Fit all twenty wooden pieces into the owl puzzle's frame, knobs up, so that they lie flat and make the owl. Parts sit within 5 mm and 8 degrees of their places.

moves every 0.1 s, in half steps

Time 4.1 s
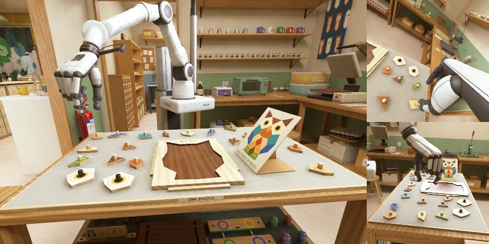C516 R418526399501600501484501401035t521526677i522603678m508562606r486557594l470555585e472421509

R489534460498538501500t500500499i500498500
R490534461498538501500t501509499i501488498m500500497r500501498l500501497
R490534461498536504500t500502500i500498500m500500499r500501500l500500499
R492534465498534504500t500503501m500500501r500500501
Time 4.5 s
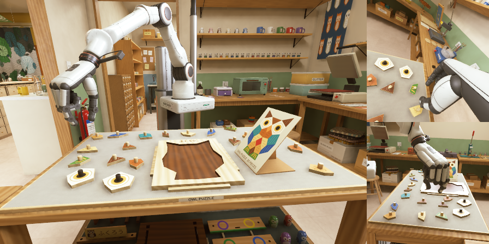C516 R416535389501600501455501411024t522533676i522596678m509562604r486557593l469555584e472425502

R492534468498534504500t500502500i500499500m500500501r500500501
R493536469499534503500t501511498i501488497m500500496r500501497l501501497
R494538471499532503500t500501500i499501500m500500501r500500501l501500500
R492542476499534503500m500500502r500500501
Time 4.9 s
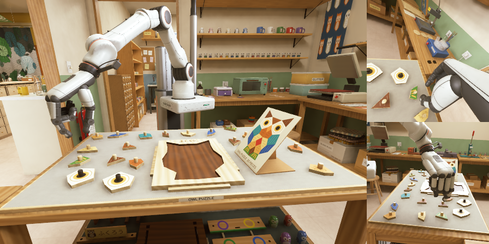C516 R414543383501600500434501425019t522537676i522594677m509561604r486557593l470555583e472431494

R495540484499530503500
R496532490499524503500
R499520498499516503500
R500508500499508503500
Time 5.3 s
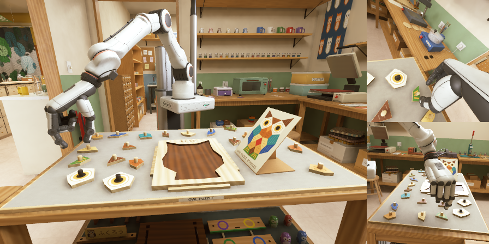C516 R413550381501600500423501436024t521534676i522598678m509562606r486557593l470555584e472436488

hold
hold
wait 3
R502496503
R501496506
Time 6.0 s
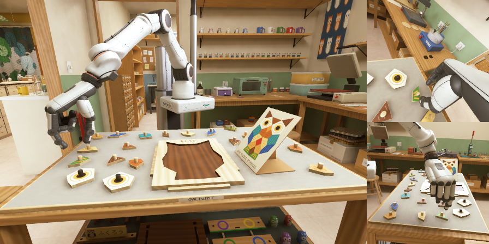C516 R413550381500600500423500436024t521534676i522598678m509562606r486557593l470555584e472436488

hold
hold
hold
R504510500498502501500t500505500i500495500
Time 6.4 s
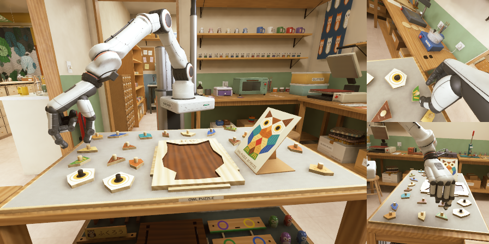C516 R413550381500600500423500436024t521534676i522598678m509562606r486557593l470555584e472436488

R508524497
R508536497t500505500i500495500
R506538499499500503500t500504500i500495500
R504532500t500504500i500495500
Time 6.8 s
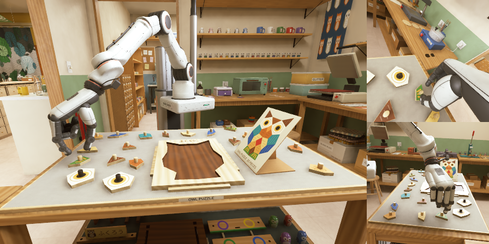C516 R414557380499600500422499437015t522540677i522593678m509561605r486557593l470555584e472439486

R506524501t500504500i500495500
R501514502t500504500i500495500
R501506502t499504500i500494500
Rt499504500i500494500
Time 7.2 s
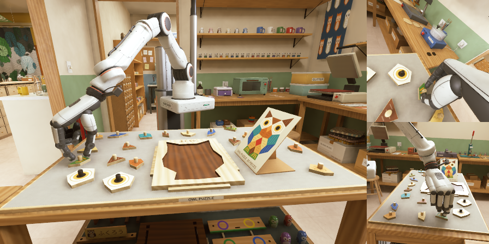C516 R414561380499600500422499437007t522545677i522586678m509561605r486557593l470555584e472441484

Rt500504500i501494500
Rt500504500i501494500
Rt500504500i501494500
Rt500501500i500498500
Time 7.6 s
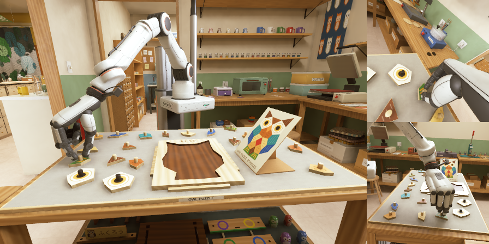C516 R414561380499600500422499437001t521549677i523580679m509561605r486557593l470555584e472441484

Rt500504499i500495498m500500498r500500499l500501499
Rt501506498i501493497m500499495r500500496l501500496
Rl501501496
Rt500508498i501493498m500500495r500500496l501501496
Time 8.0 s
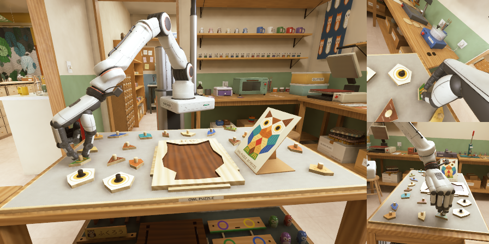C516 R414561380499600500422499437000t521549677i523579678m509561601r486557590l470556581e472441484

R501486502500496500500m500500495r500500496l501501496
R504470502500490500500r500501496
R517454497498478501500t501507498m500500496r500501496l500501497
R534450493500468500500i501492498m500500496r500501496l500501497
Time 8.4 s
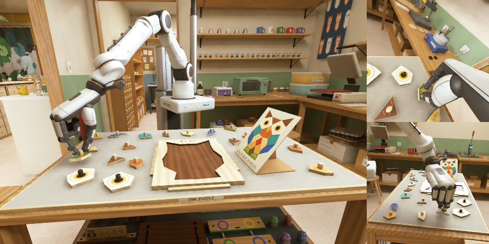C516 R417554379498600499430498428000t521550677i523579679m509561596r486558585l470557576e472438487

R553458486500462500500
R568472481501458497500m500501497r499502498l500501498
R576482481501458497500
R573490481499460498500
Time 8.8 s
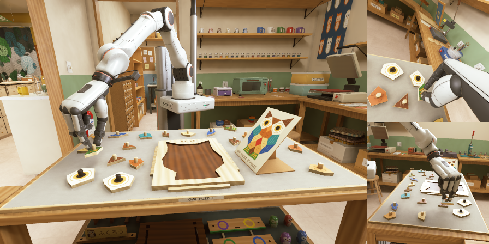C516 R431549375498600500455499411000t521549677i523579679m509563592r486559582l469558574e475434490

R573496481499460498500
R573500481501460497500
R576498481501460497500
R580498481499456498500
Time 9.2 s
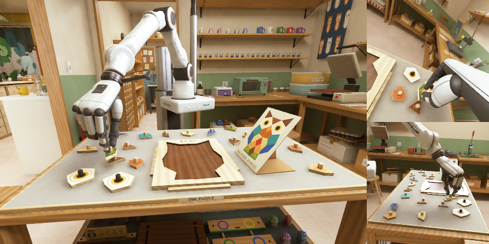C516 R446549371498600500484500401000t521549677i523579679m509563592r486559582l469559574e478434489

R585496478499452498500
R593498475501448497500
R601498473500446496500
R605498473500444496500
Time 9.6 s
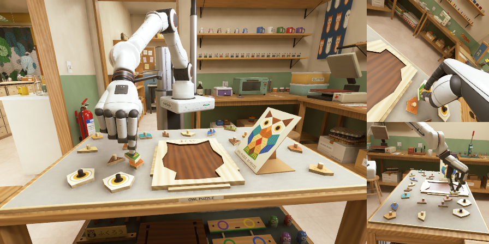C516 R467549365498600500523500403000t521549677i523579679m509563592r486559582l469559574e480437485

R603498472501444497500
R604498474501444497500
R602498475501444497500
R596498476501446497500
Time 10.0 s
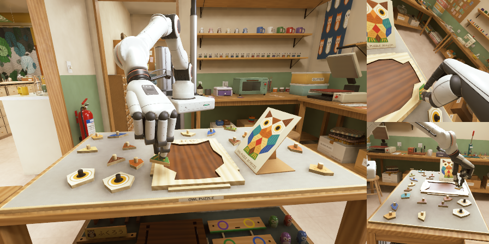C516 R488549359498600500561501421000t521549677i523579679m509563592r486559582l469559574e484445477

R588500479500452496500
R572506484500460496500
R555514490501468497500
R536520494501478497500
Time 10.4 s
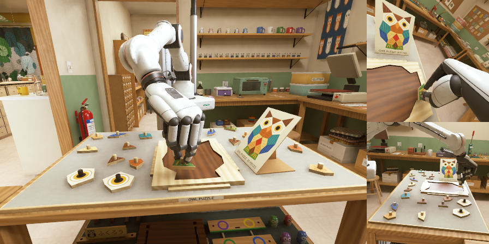C516 R502551355499600499581501441000t521549677i523579679m509563592r486559582l469559574e487457469

R518522498499488498500
R503516501
R499506503
R499500503
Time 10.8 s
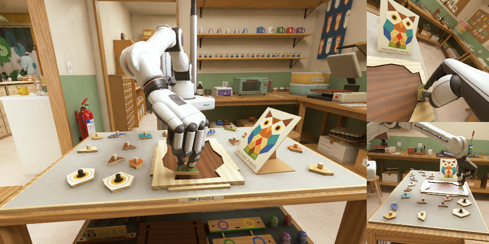C516 R504554355499600499582500443000t521549677i523579679m509563592r486559582l469559574e488461468

hold
hold
hold
R501498502
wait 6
R498502501501500497500
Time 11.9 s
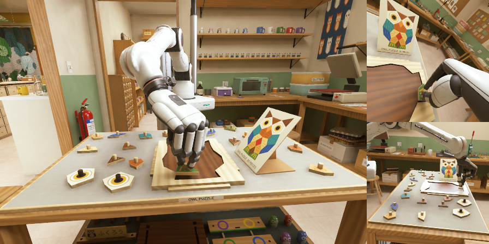C516 R504554354499600499582500443000t521549677i523579679m509563592r486559582l469559574e488461468

R497508499501500494500
R497510499
R500508500
R501506502
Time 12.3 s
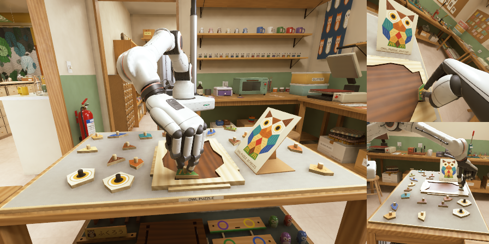C516 R503557354502600500582498443000t521549677i523579679m509563592r486559582l469559574e487464466

R500508504
R499506503
R497504499
R496502498
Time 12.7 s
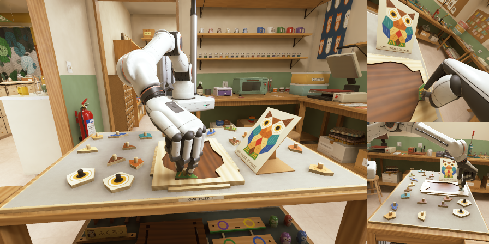C516 R503558353502600500582498443000t521549677i523579679m509563592r486559582l469559574e486465466

R497502499
hold
R501498502
hold
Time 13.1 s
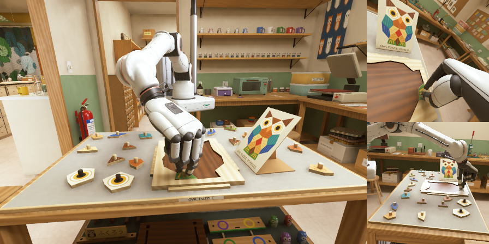C516 R502559353502600500582498443000t521549677i523579679m509563592r486559582l469559574e486466466

hold
R501500502t501504499i501497499
Rt500501500i500501500
Rt500499500
Rt500499500i500502500
Rt500498500i499502500
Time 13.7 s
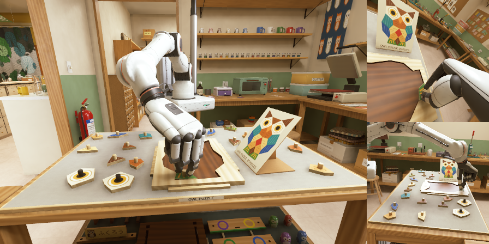C516 R503559353502600500582498443003t521547677i523580679m509563592r486559582l469559574e486466466

R499494503t500497500i499503500
R499480503t500492500i498510500m500500503r500499503l501498503
R502468503500504500500t500488500i498516500l500498505
R510464513500514500500t500487500i499516500m500499510r501496505
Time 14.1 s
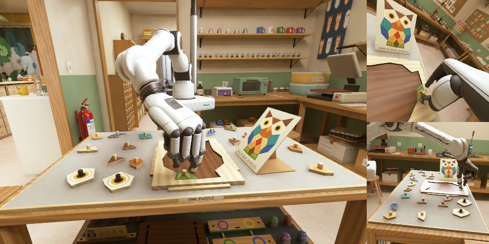C516 R503555353502600500581498441019t521537677i521593679m509562595r486558585l469557578e486464466

R521468522500526500500t500493500r500497505
R533476534500534500500t500499500m500500507r500498505l501500502
R541486543498540501500m500500503l501500502
R551492556499548503500m500500503r500500502l501500502
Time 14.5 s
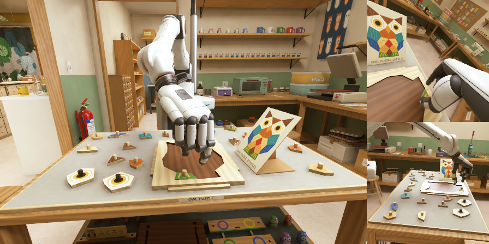C516 R510552361502600499562498421025t521534677i521600679m509561604r486555591l469556581e492446475

R556494564501554502500r500501502l500500502
R553496559500550500500r500501502l500500502
R542498545498538501500r500501502l500500502
R535498537501532502500r500501502l501500502
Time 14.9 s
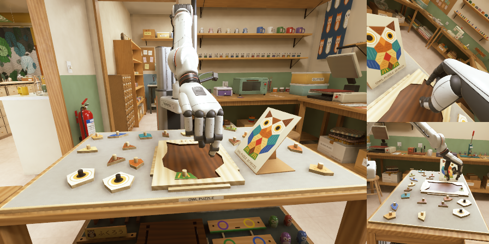C516 R520551372502600499531498405025t521534677i521600679m509561605r486556593l469556583e500431487

R529498532501528502500
R524498527501522502500l501499501
R519498523501518502500
R515498521501516502500
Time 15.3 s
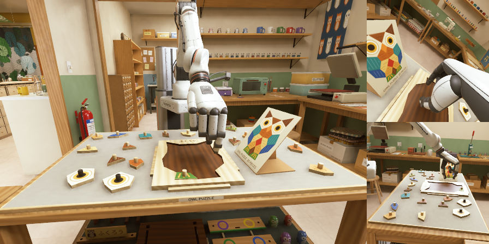C516 R524551377501600499516499401025t521534677i521600679m509561605r486557594l470556584e505427492

R515498521500516500500
R515498521500516500500
R517498520500516500500
R515500521501518502500
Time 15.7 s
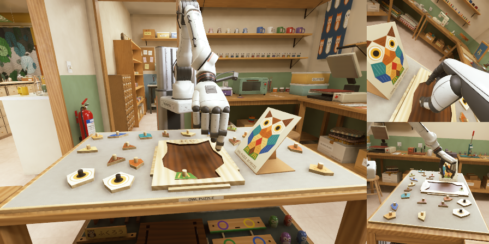C516 R528552382501600499503499400025t521534677i521600679m509561605r486557594l470555584e508425495

R516498523500518500500
R519496526500520500500
R522498536500528500500
R526500543501534502500
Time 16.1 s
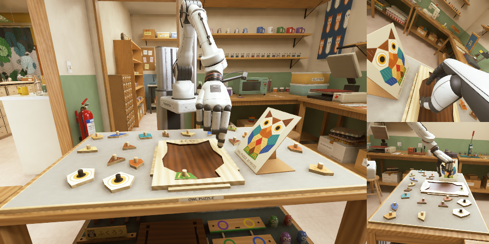C516 R532552389501600499484499401025t521534677i521600679m509561605r486557594l470555584e511422499

R533498550500540500500
R543498570500554500500
R549498590501568502500
R550498601503574501500
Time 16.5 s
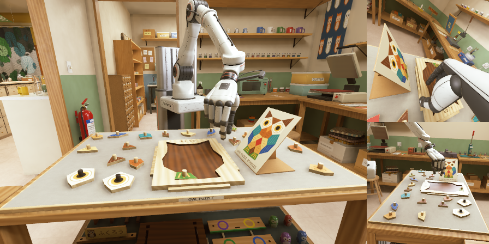C516 R541551404500600497444498417025t521534677i521600679m509561605r486557594l470555584e519420505

R547502603503574501500
R544504605504574500500
R541504604504572500500
R540502607506574499500
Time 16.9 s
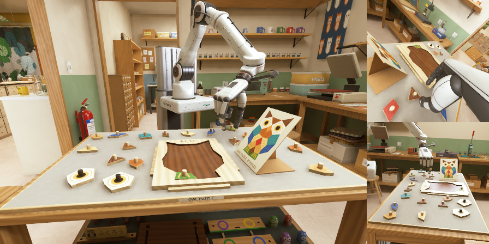C516 R550551426499600496409498459025t521534677i521600679m509561605r486557594l470555584e529422509

R538502608506574499500
R537502606506572499500
R536502604505572497500
R532502598505568497500
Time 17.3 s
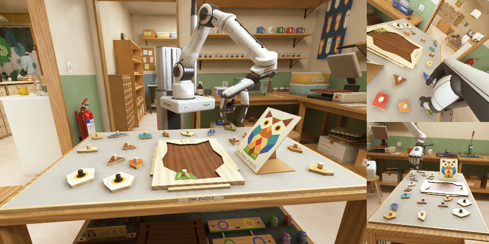C516 R558551448499600497401499511025t521534677i521600679m509561605r486557594l470555584e536424510

R529502588505560497500
R526502573505550497500
R522502559505542497500
R515506543505530497500
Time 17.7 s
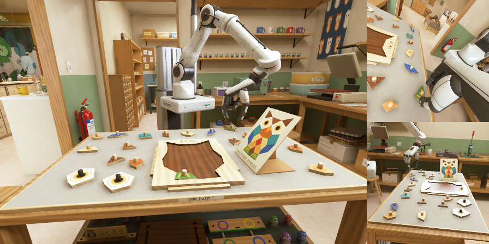C516 R563551461498600497409499542025t521534677i521600679m509561605r486557594l470555584e538425510

R507508526505520497500
R502506515505510497500
R501502506503504498500
R499500503
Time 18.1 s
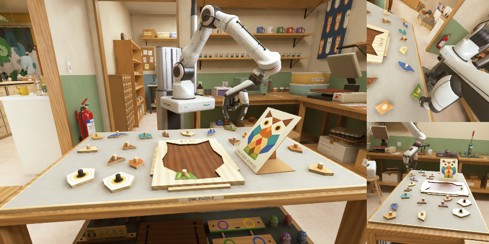C516 R564553465499600499414499551025t521534677i521600679m509561605r486557594l470555584e539426510

hold
hold
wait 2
R496500500
hold
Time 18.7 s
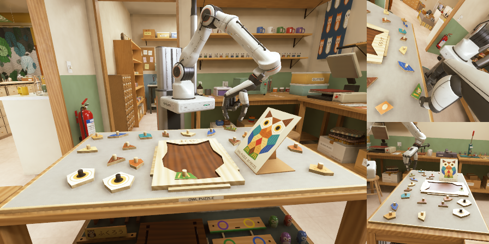C516 R564553465499600500414499551025t521534677i521600679m509561605r486557594l470555584e539426509

hold
hold
R492508498t500505499i500494499
R487518494502500499500t500507499i500493499
R486526492t500506500i500494500
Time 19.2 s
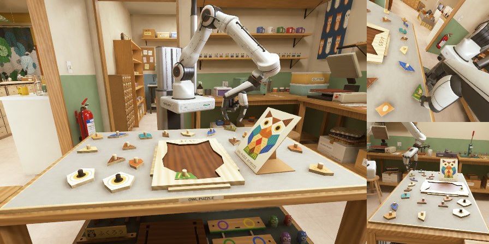C516 R563555464499600500414499551019t521538676i522595678m509561605r486557594l470555584e539427508

R487528494502502499500i500496500
R489526497t500503500i500495500
R494518499t500504500i500494500
R497510499t500505500i500495500
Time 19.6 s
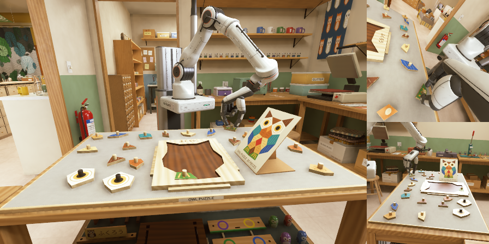C516 R561561463499600501414499552011t521542677i522589678m509561606r486557594l470555584e540429505

R497504499t500504500i500495500
R497500502t500505500i501494500
Rt500505500i501495500
Rt500505500i501494500
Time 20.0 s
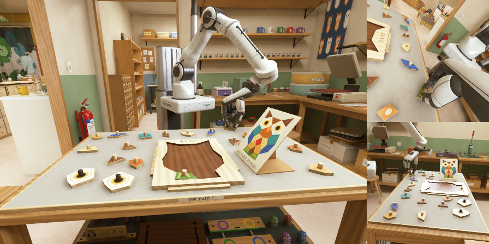C516 R561562463499600501414499552002t521548677i523582678m509561606r486557594l470555584e540429505

Rt500505500i500495500
Rt500501499i500498499
Rt501505498i501495498m500500497r500500497l500500498
R498500501t500506498i501494498m500499495r500500496l501500496
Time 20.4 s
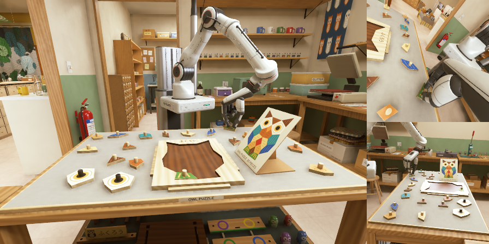C516 R561561463499600501414499552000t521550677i523581678m509562605r486557594l470555584e540429505

Rt500507498i501494498r500500496
R498496501m500500495r500500496l501501496
R497484499500498500500m500500495r500500496l501501496
R495470496500496500500r500500496
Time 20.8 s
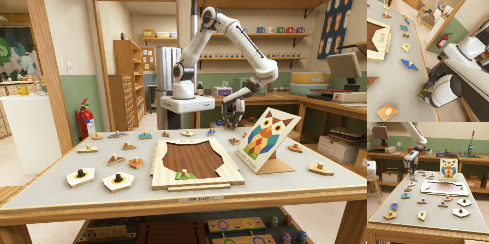C516 R561561463499600501414499551000t521551676i523580678m509561599r486557589l470556579e540429506

R491456482500492500500m500500496r500501496l500501497
R482450464500488500500
R472458435500484500500t501506499m500501496r499501497l500501498
R461474414500480500500
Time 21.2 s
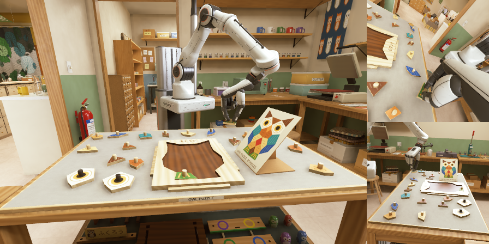C516 R558551455500600501410499543000t521551676i523580678m509562594r486557584l470558575e536426506

R456488402498478501500m500501498r499502498l500501499
R455496401498480501500
R457500400498480501500
R455500401498480501500
